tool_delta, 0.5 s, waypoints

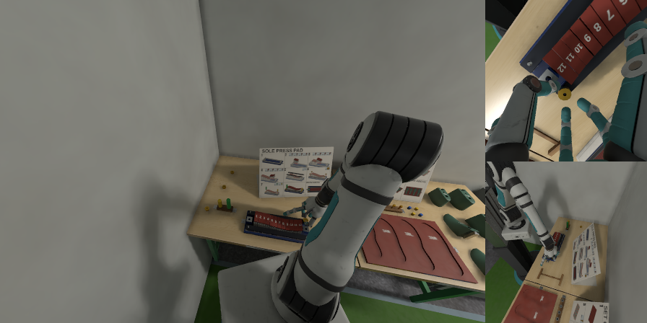R 322 766 392, -15 99 0, 35 5 94, 41, tips 0 -29 147, 111 -36 129, 17 23 146, -17 23 147, -111 -36 129. Base. Camera 1634, 0 69 72, 100 0 0

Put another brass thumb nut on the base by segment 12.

R534502469499500483499t500501500i500500499m500500500r500500500l500500500
